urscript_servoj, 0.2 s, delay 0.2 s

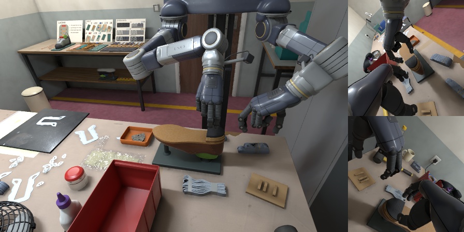R joints 13 79 -73 93 43 -96 70, 528 4 195, 0 0 -100, 100 -2 0, 40, tips 15 21 124, 24 77 126, 6 76 125, -10 40 65, -21 39 58. L joints 30 81 -63 58 102 -91 -64, 571 135 206, 0 0 -100, 3 100 0, 66, tips 15 -6 124, 24 -87 125, 6 -87 125, -10 -40 66, -22 -39 60. Torso joints 657. Base. Camera 1055 6 566, -80 -20 -56, -21 98 -6
servoj([0.2219, 1.3722, -1.2739, 1.6162, 0.7437, -1.6801, 1.2207]) # right
rq_move(147) # right
set_thumb([0.015, 0.021, 0.124]) # right
set_index([0.024, 0.077, 0.126]) # right
set_middle([0.006, 0.076, 0.125]) # right
set_ring([-0.010, 0.040, 0.065]) # right
set_little([-0.021, 0.039, 0.058]) # right
servoj([0.5203, 1.4146, -1.1071, 1.0078, 1.7737, -1.5961, -1.1120]) # left
rq_move(79) # left
set_thumb([0.015, -0.006, 0.124]) # left
set_index([0.024, -0.087, 0.125]) # left
set_middle([0.006, -0.087, 0.125]) # left
set_ring([-0.010, -0.040, 0.066]) # left
set_little([-0.022, -0.039, 0.060]) # left
set_torso([0.657])
set_base([0.000, 0.000, 0.0000])

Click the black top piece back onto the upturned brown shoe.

servoj([0.3530, 1.4231, -1.1920, 1.7555, 0.8376, -1.7711, 1.1779]) # right
rq_move(76) # right
set_thumb([0.015, 0.006, 0.125]) # right
set_index([0.024, 0.088, 0.125]) # right
set_middle([0.006, 0.088, 0.125]) # right
set_ring([-0.010, 0.040, 0.066]) # right
set_little([-0.021, 0.039, 0.059]) # right
servoj([0.5210, 1.4115, -1.1082, 1.0064, 1.7726, -1.5944, -1.1149]) # left
rq_move(78) # left
set_index([0.024, -0.088, 0.125]) # left
set_middle([0.006, -0.088, 0.125]) # left
set_ring([-0.010, -0.040, 0.065]) # left
set_little([-0.021, -0.039, 0.060]) # left
set_torso([0.658])
set_base([0.000, 0.000, -0.0003])
